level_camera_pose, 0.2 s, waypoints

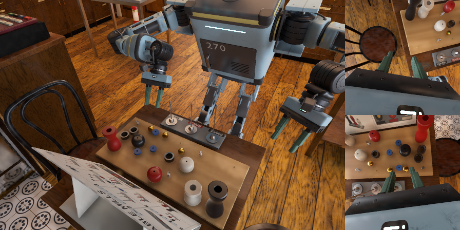R -107 528 667, -23 82 -52, -91 0 41, 39. L 302 483 407, -40 88 -26, -53 1 85, 50. Base. Camera 1430, -3 66 75, 100 5 0
R473632417477582448409500541039 L576621352460588474447501585050 B500500500

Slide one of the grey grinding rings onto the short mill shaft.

R464640414474582449411500546045
